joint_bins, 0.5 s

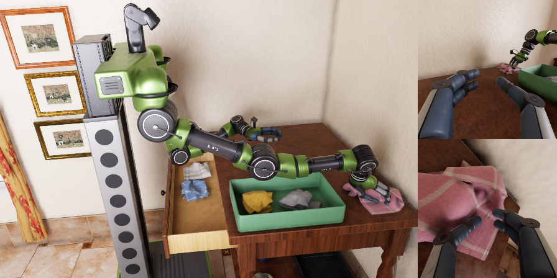R joints 9 57 39 21 -87 29, 867 -316 786, 66 -14 -74, 47 -68 56, 19, tips 0 -19 145, 12 17 147, -12 18 147. L joints 10 4 109 86 -86 18, 612 104 891, 82 -57 2, -57 -82 -8, 30, tips 0 24 146, 12 -23 147, -12 -23 147. Torso joints 428. Base. Camera 115 -1173 1542, 12 89 -43, 99 -16 -5

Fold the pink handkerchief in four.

133 125 133 122 125 108 45 128 128 128 128 128 128 128 128 128 128 128 128 128 128 128 60 128 128 128 128 128 128 128 128 128 128 128 128 128
